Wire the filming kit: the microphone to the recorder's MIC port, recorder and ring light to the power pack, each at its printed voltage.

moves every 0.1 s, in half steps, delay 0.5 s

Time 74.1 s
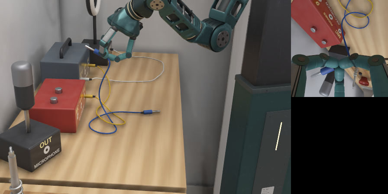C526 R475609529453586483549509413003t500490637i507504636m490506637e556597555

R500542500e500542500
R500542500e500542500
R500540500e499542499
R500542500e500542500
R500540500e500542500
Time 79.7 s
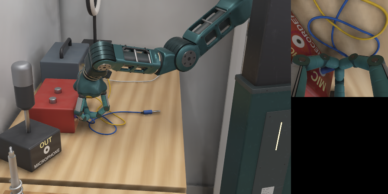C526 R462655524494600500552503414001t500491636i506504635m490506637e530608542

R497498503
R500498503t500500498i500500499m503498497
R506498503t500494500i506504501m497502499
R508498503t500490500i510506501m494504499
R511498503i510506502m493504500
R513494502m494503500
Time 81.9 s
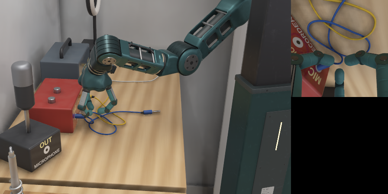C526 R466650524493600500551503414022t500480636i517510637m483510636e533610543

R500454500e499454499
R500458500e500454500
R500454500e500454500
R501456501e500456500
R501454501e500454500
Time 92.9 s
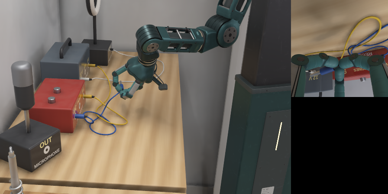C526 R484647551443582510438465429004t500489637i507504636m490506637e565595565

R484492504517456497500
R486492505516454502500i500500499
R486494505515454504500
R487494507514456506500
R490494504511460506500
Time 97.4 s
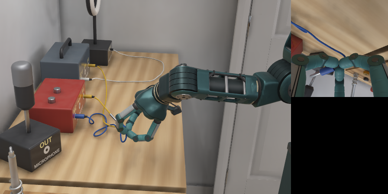C526 R493642481442581501500501400004t500489637i507504637m490506638e591598475

R500500506 B500500505
R501498507500502500500 B500500505
R501500507 B500500506
R501500507500502500500 B500500507
R503500509 B500500508
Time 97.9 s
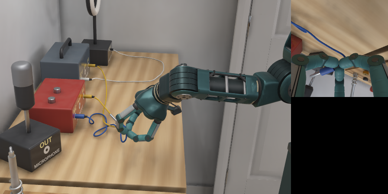C526 R493642480442581501500501400004t500489637i507504637m490506638e591598475

R503498511500504500500 B500500509
R503500511 B500500509
R501500513500504500500 B500500510
R503500514 B500500510
R503500517500504500500 B500500511
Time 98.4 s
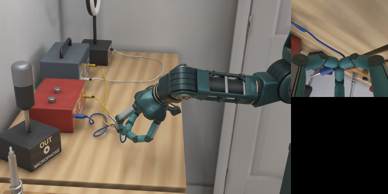C526 R492642480442581500501501400004t500489637i507504637m490506638e591598475

R503500517500504500500 B500500511
R504498516500504500500 B500500512
R505498517500504500500 B500500513
R504500518500506500500 B500500514
R504502521500506500500 B500500515
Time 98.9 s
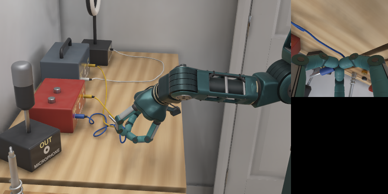C526 R492642479442581500502501400004t500489637i507504637m490506638e591598475

R504500521500506500500 B500500515
R505500523500504500500 B500500515
R504500524501506501500 B500500516
R505500526501506501500 B500500517
R505500526500506500500 B500500518
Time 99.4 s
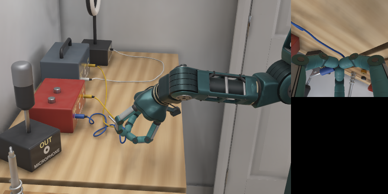C526 R492642478442581500502501400004t500489637i507504637m490506638e591598475

R504500527500506500500 B500500518
R504498527500508500500 B500500518
R505498528500508500500 B500500519
R505500531500508500500 B500500519
R505500531500508500500 B500500520
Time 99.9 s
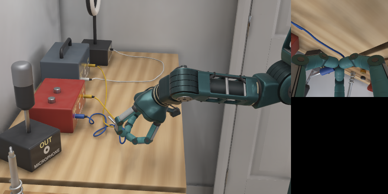C526 R492642477441581499503501400004t500489637i507504637m490506638e591599475

R505500531500508500500 B500500520
R505500531501508499500 B500500521
R505500531501508499500 B500500521
R507500533500508500500 B500500522
R508500534500508500500 B500500523
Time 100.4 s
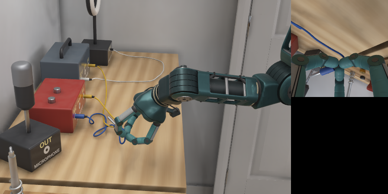C526 R492642477441581499503501400004t500489637i507504637m490506638e591599475

R507500535500508500500 B500500523
R507498535500508500500 B500500523
R505500537501510501500 B500500523
R505500537501510501500 B500500524
R506500538500510500500 B500500524
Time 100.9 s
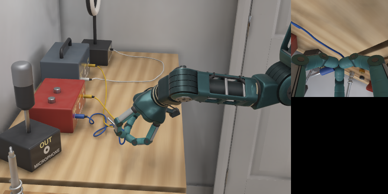C526 R492642476442581499504501400004t500489637i507504637m490506638e590599474

R506500538500508500500 B500500524
R506500538500510500500 B500500525
R506500538500510500500 B500500525
R508498540500510500500 B500500525
R506500541500510500500 B500500525
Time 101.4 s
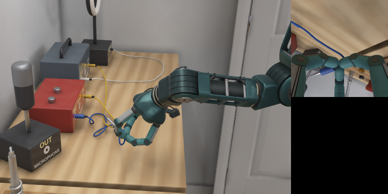C526 R492642475441581499504501400004t500489637i507504637m490506638e590600474

R506500541500510500500 B500500526
R506500541500510500500 B500500526
R508500540501510499500 B500500526
R506500541501510499500 B500500526
R508500543500510500500 B500500527
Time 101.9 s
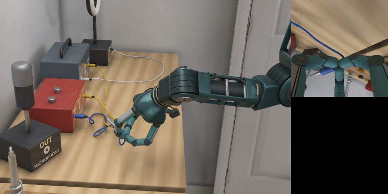C526 R492642475441581498504501400004t500489637i507504637m490506638e591600474

R506500541501510501500 B500500527
R506500541501510501500 B500500526
R506498544500512500500 B500500526
R508498545500512500500 B500500527
R508500543500510500500 B500500527
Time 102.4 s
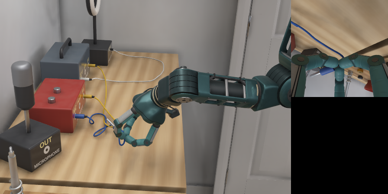C526 R492642474442581498505501400004t500489637i507504637m490506638e590600473

R506500541500510500500 B500500527
R505500543500510500500 B500500526
R506500544500512500500 B500500527
R508500543500512500500 B500500527
R508500543500510500500 B500500527
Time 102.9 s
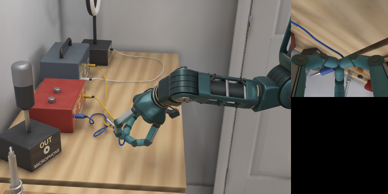C526 R492642474442581498505501400004t500489637i507504637m490506638e591600472

R506500544501510499500 B500500526
R506500544503510500500 B500500526
R506498544501512501500 B500500526
R506500541500512500500 B500500526
R506500541500510500500 B500500526
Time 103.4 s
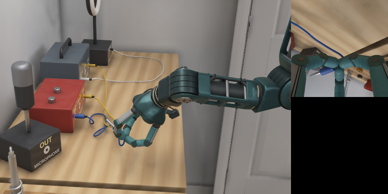C526 R492642474442581498505501400004t500489637i507504637m490506638e591600471

R506500541500510500500 B500500526
R508500543500510500500 B500500526
R508500543500510500500 B500500526
R506500541500510500500 B500500525
R505500543500510500500 B500500525
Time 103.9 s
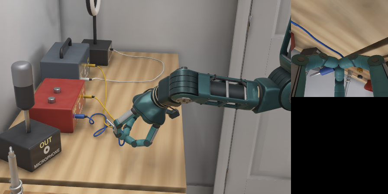C526 R492642474442581498505501400004t500489637i507504637m490506638e591601470

R505500543500510500500 B500500524
R506498541501510501500 B500500524
R506498538501510501500 B500500524
R506500538501510499500 B500500524
R506500538501510499500 B500500524
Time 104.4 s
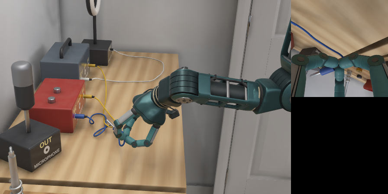C526 R492642474442581497506501400004t500489637i507504637m490506638e591601469

R505500540500510500500 B500500523
R505500540500510500500 B500500522
R506500538500510500500 B500500522
R507500535500510500500 B500500522
R505500534500508500500 B500500521
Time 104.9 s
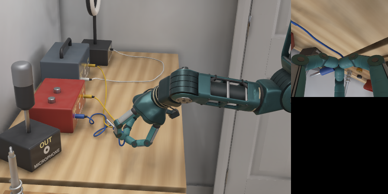C526 R492642474442581498506501400004t500489637i507504637m490506638e592601468

R505500534500508500500 B500500520
R505500534500510500500 B500500520
R505500534500510500500 B500500520
R505500534500508500500 B500500520
R505500531500508500500 B500500518
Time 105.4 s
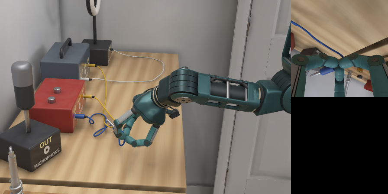C526 R492642474442581498505501400004t500489637i507504637m490506638e592601467

R505498531503508500500 B500500518
R505498531503508500500 B500500517
R504500530500506500500 B500500517
R502500528500506500500 B500500517
R504500527500506500500 B500500516
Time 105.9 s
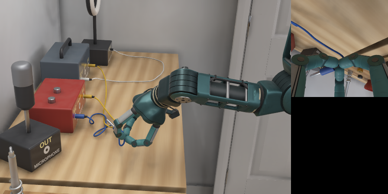C526 R492642474442581498505501400004t500489637i507504637m490506638e592601465

R504500527500508500500 B500500515
R504500527500508500500 B500500514
R504500527500506500500 B500500514
R504500524500506500500 B500500514
R504500521500506500500 B500500513
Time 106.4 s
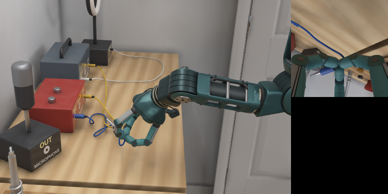C526 R492642475442581498505501400004t500489637i507504637m490506638e592601464

R504498521500506500500 B500500512
R504500521500504500500 B500500511
R504500521500504500500 B500500511
R504500518500504500500 B500500510
R503500517500506500500 B500500509
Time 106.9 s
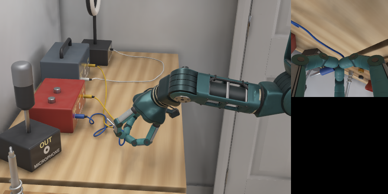C526 R492642475442581498504501400004t500489637i507504637m490506638e592601463

R503500517 B500500509
R501500516500504500500 B500500508
R501500513 B500500507
R501500513501504501500 B500500506
R503500511 B500500506
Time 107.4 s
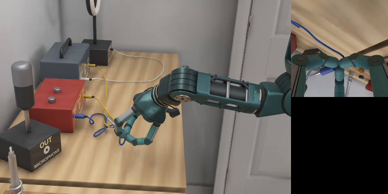C526 R492642476442581499504501400004t500489637i507504637m490506638e592601463

R503500511500502500500 B500500505
R501500510500502500500 B500500505
R501500510 B500500504
R501500507500502500500 B500500503
R503500506 B500500502
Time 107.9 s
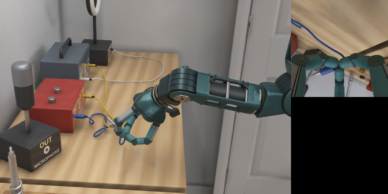C526 R492642476441581499503501400004t500489637i507504637m490506638e592601462

R501500504500502500500
R501500504
R501500504
hold
R500500503
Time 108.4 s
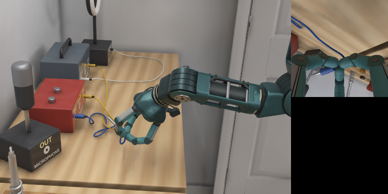C526 R492642477441581499503501400004t500489637i507504637m490506638e592601462

R499500501500502500500
R500500500
hold
hold
hold
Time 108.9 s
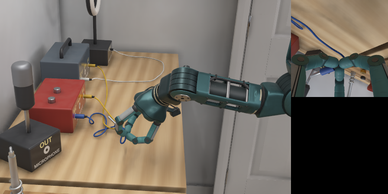C526 R492642478441581499503501400004t500489637i507504637m490506638e593601462

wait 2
R500498500e500512500
Re497520500
Re497524500
Re497524500
Re494528500
Re494534500
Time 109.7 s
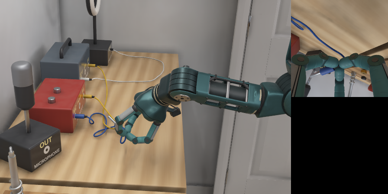C526 R492642478441581500502501400004t500489637i507504637m490506638e592601462

Re492538500
Re489540500
Re486540500
Re486542500
Re483542500
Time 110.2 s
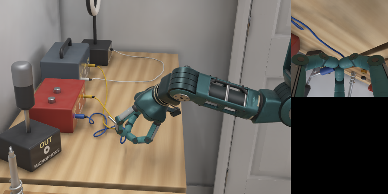C526 R492642478441581500502501400004t500489637i507504637m490506638e592607462

Re483542500
Re480542500
Re477542500
Re477542500
Re475540500
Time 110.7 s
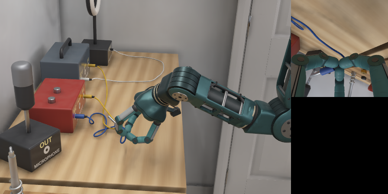C526 R492642478441581500502501400004t500489637i507504637m490506638e589617462

Re475540500
Re472540500
Re472538500
Re472536500
Re475530500
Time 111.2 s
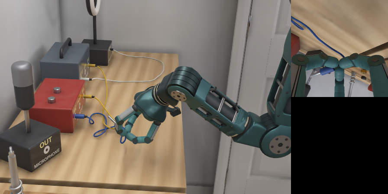C526 R492642478441581500502501400004t500489637i507504637m490506638e584628462

Re477524500
R500502500e483518500
Re486514500
hold
Re494506500
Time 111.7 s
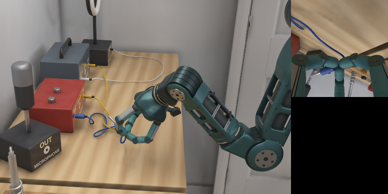C526 R492642478441581500502501400004t500489637i507504637m490506638e577638462

hold
hold
hold
hold
R496506496500500494500t500503498i497498497m505497496
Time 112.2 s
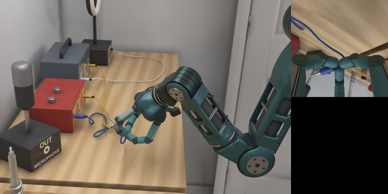C526 R492642478441581500502501400004t500489637i507504637m490506638e573643461

R489510491500500486500t500506496i493496494m509495493
R471518484502500473500t500509494i490494491m513493490
R455526479502500465500t500509494i489494491m513492490
R441530482502500462500
R431532489503500463500
R427530496503500466500
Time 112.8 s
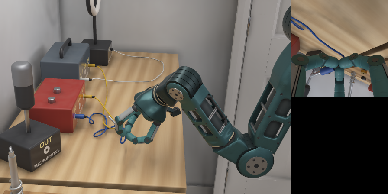C526 R492643478442582500502501400004t500489637i507504636m490506638e572643461

R424528502500500469500
R428526506500500472500
R436522509502500476500
R453518506500500483500
R470510504500500492500
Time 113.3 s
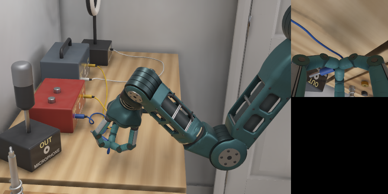C526 R479650474471596502502503400001t500491636i506503635m491505637e547632459

R486506503501500496500
hold
hold
hold
R496500493
